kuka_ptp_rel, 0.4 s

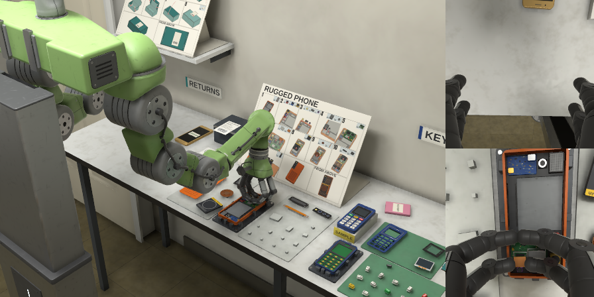R joints -5 16 24 58 123 140 41, 520 -168 30, -19 -7 -98, 0 100 -7, 0, tips 18 -9 130, 18 5 130, -18 13 131, -18 -14 131. L joints 19 0 76 29 130 134 -159, 532 357 164, 0 0 -100, 0 -100 0, 126, tips 18 74 147, 18 -74 147, -18 -74 147, -18 74 147. Torso joints 778. Base. Camera -617 -1088 1077, 63 59 -50, 66 -75 -3

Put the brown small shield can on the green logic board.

R: PTP_REL {A1 -0.27, A2 -0.11, A3 -1.06, A4 0.59, A5 0.82, A6 -1.85, A7 1.59}
R: GRIP(0.3)
R: SET_thumb({thumb_x 0.0, thumb_y -2.8, thumb_z -0.2})
R: SET_index({index_x 0.0, index_y 3.1, index_z 0.1})
R: SET_middle({middle_x 0.0, middle_y 1.9, middle_z 0.3})
R: SET_ring({ring_x 0.0, ring_y -1.9, ring_z 0.2})
